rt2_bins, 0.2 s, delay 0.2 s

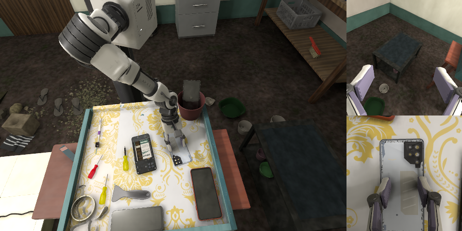R 485 -533 861, 28 -32 -90, -76 -65 0, 46. L 590 318 1181, 72 -54 -43, -54 -83 14, 96. Camera 614 -863 1562, -22 54 -81, 94 34 -3

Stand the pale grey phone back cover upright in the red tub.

0 127 128 136 122 124 129 133 128 128 128 128 128 128 0
